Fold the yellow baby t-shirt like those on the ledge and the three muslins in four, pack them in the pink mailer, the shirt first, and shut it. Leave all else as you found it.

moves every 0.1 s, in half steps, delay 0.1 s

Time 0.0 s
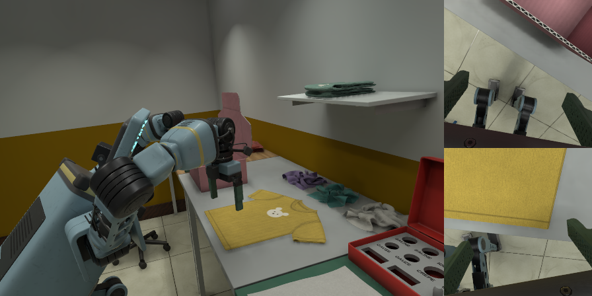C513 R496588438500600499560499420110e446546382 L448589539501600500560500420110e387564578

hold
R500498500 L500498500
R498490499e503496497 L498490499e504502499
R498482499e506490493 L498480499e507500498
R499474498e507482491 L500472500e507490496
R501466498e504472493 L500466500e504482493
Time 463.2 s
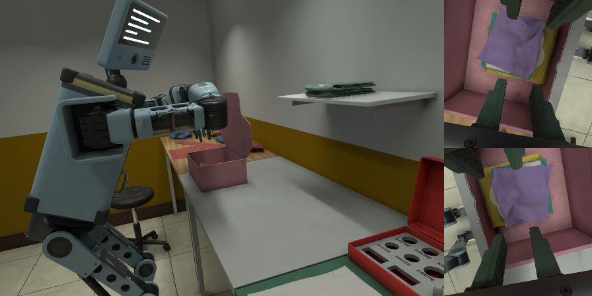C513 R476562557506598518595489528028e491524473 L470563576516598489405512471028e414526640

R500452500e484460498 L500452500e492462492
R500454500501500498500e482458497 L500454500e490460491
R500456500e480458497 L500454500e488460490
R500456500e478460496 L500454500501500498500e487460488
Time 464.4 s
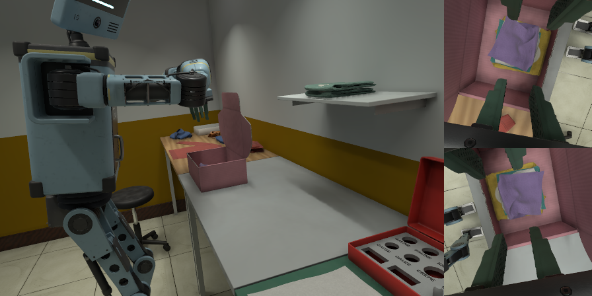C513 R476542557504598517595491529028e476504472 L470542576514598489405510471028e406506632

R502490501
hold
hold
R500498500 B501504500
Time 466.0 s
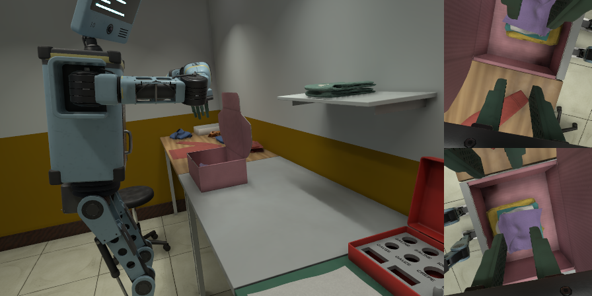C513 R475542583505598517595490529028e475505498 L469542602514598488405511471028e406507658

hold
hold
hold
hold
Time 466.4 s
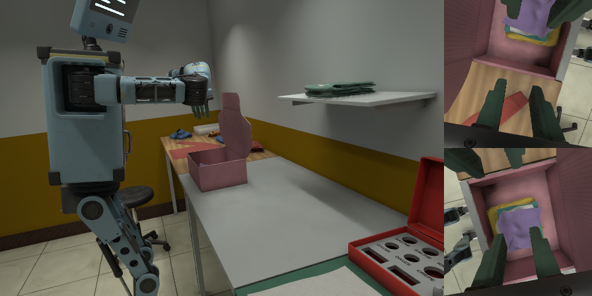C513 R475542582505598517595490529028e475505497 L469542601514598489405511471028e406507658

hold
hold
R505498481 L498498508
R510496463498500499500 L496494515502500501500
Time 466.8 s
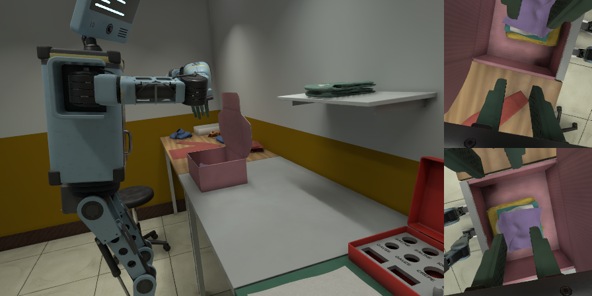C513 R475542582505598517595490529028e475505497 L469542602514598489405511472028e406507658

R516492449 L497492520503500503500
R518490443496500501500 L497490524
R522492436496500501500 L498490529503498503500
R523490432496500499500 L498488529503498503500
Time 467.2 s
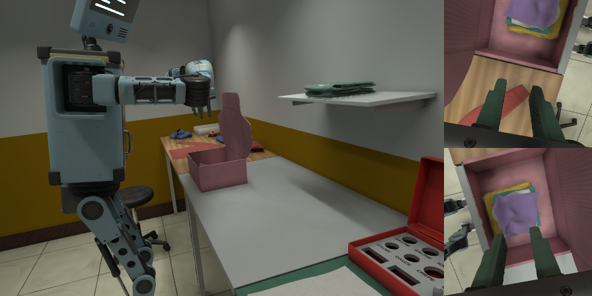C513 R479540571505599515595491529028e478505489 L468540606513599490405510471028e404506659

R524490428496500499500 L500488529505500504500
R527490426494500500500 L502488532505500504500
R529490427 L505490533505500504500
R529488427494500500500 L508490531505498504500
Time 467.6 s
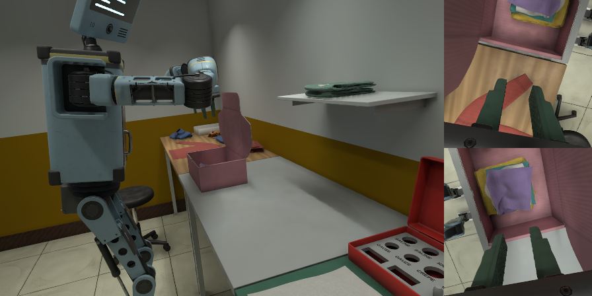C513 R484538555505599512595492529028e480505476 L469538613511599494405508471028e403504660

R531490428494500500500e503480438 L508488529505498504500
R532490430494502500500e501464436 L511488528505500504500
R531490432494502500500e498468441 L515490529505500504500
R537490434494500500500 L519490530507500506500
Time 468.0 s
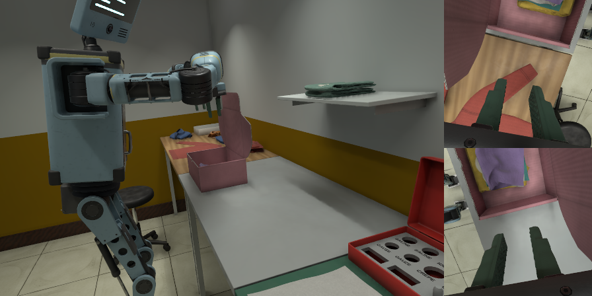C513 R491536540505600508596493528028e481501462 L471535620508600497405507471028e403502660

R546490438492500500500 L525490528507500506500e517476490
R553492444491500502500 L531492523507500506500e520470489
R553494459491500502500e499478487 L532496519505500505500e523478486
R552496477491500502500e502470501 L532500513503500503500
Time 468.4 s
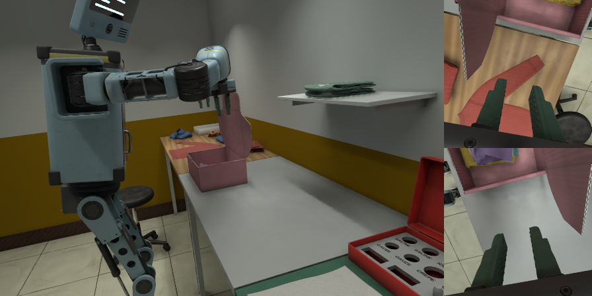C513 R501534527504600502596496529028e480498454 L476533625503600502404504471028e407498658

R547496496494500500500e503474518 L531500509503498503500
R541500509496498501500 L531500509503498503500
R540502513496498499500 L531502509
R538504513496500501500 L531506507501500502500
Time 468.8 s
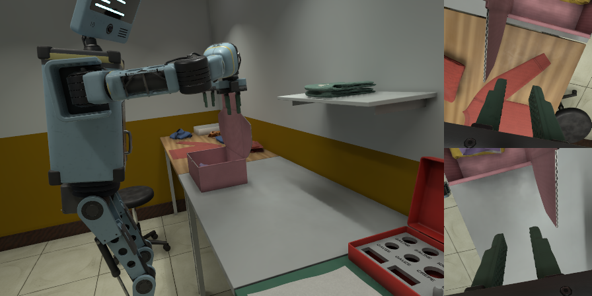C513 R511534527503600498595498530028e481493456 L483533628501600504405502470028e412496654

R535504516 L530504504503500503500
R534504518498500499497 L528504504
R533506517496498499497 L524506503502498501500
R529506516 L522506502502498501497
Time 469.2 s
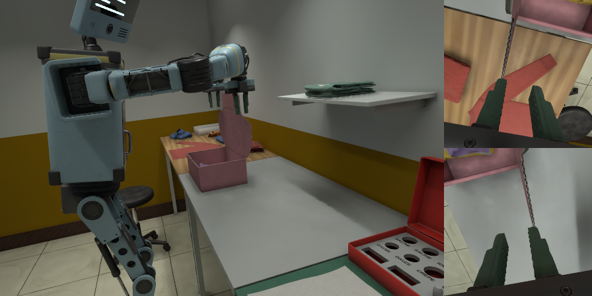C513 R519535530502600495595499530025e481493464 L489535629499600506405501470028e417496650

R525508515498500501500 L521506500
R521506514 L517504499502500501500
R512504508 L510502501
L504500501500500500500
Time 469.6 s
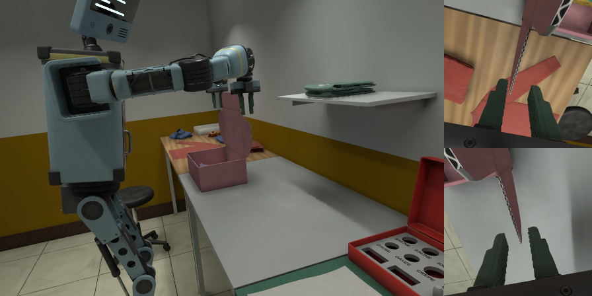C513 R524536533501600494595501530025e481493472 L493536629498600507405500470025e421496647

hold
hold
hold
hold
R498506493504500501500 L500506506496502499500
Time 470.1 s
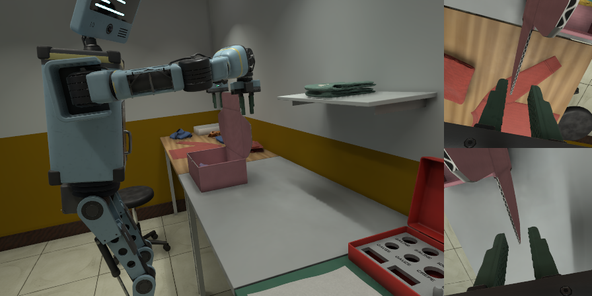C513 R524536533502600494595500530025e481493472 L493536629498600507405500470025e421496646

R496512484506502502500 L501514513492502498500
R497524487 L501526511
R499534496502500501495 L501536504498500499495
R501544498 L501544502
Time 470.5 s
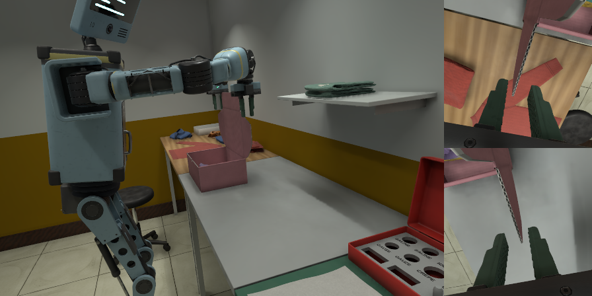C513 R523539531501600496596500529025e481495468 L494539630499600503404500470025e420498647

R500546500500500500495 L499544502500500500496
R500536500 L500536500
R500526500e499506498 L500526500
R500514500 L500514500
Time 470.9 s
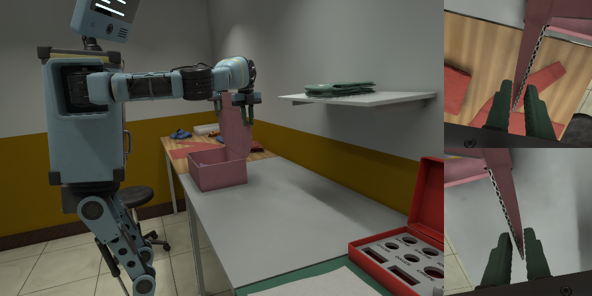C513 R523548531501600496596500530016e481500468 L494548631499600503404500471016e420502648

R500508500 L500508500
hold
L500502500500500500497
L501500498500500500497
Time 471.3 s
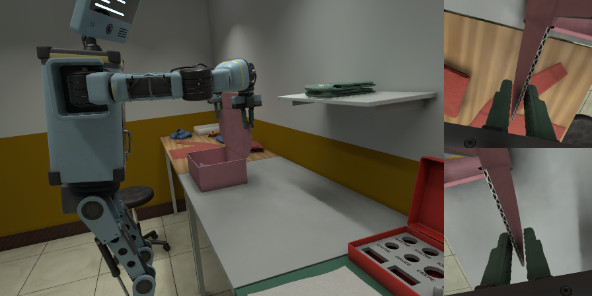C513 R523550531501600496596500530016e481500467 L494550631499600503404500471016e419503648

hold
hold
hold
R500500500500500500496 L499500502500500500496
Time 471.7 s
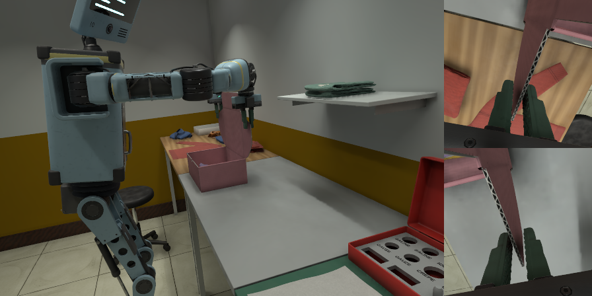C513 R523550531501600496596500530016e481500467 L494550631499600503404500471013e419503648

hold
R500500500500500500497 L500498500500500500497
hold
R500500500500500500497 L500500500500500500497
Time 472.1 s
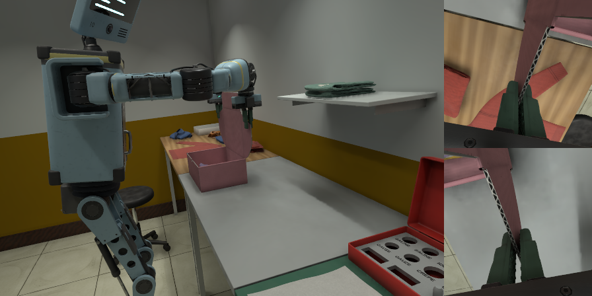C513 R523550531501600496596500530007e481500467 L494550631499600503404500471003e419503648

L500500500
hold
L500500500500500500505
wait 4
R498500499500504500500 L496498499500496500500
R494500498500510500500 L494498498500492500500
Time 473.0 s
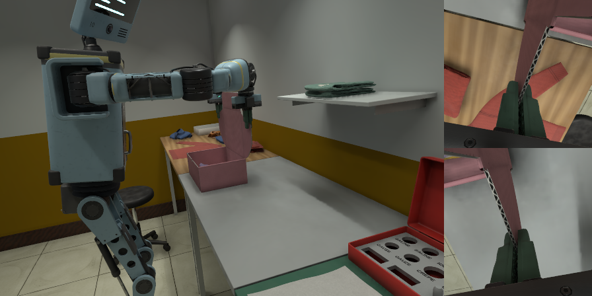C513 R523550531501600496596500529003e481500467 L494550631499600503405500470003e419503648

R490500497500516500500 L491500495500484500500
R487500496500520500500 L487500494500478500500e494496507
R483500495500526500500 L484500491500474500500e492496508
R480500497499532502500 L482500491500470500500e492500508
